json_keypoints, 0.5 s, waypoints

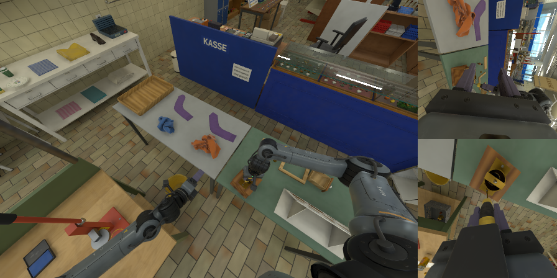R 335 -328 274, -1 0 -100, -47 -88 1, 30. L 429 -68 383, 49 -74 -47, 7 -50 86, 51. Base. Camera 222 -29 1057, 48 -22 -85, -42 -91 0
{"right": {"points": [336.2, -327.7, 393.7, 347.2, -306.0, 273.6, 323.5, -350.1, 273.9]}, "left": {"points": [371.2, 20.6, 438.9, 432.0, -85.9, 413.7, 426.9, -50.2, 352.0]}, "base": [0.0, 0.0, 0.000]}

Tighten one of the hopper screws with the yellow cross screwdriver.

{"right": {"points": [335.3, -328.4, 397.7, 338.3, -318.3, 277.8, 332.4, -337.7, 277.7]}, "left": {"points": [370.2, 20.5, 437.1, 431.5, -86.0, 413.2, 426.6, -50.9, 351.1]}, "base": [0.0, 0.1, 0.000]}
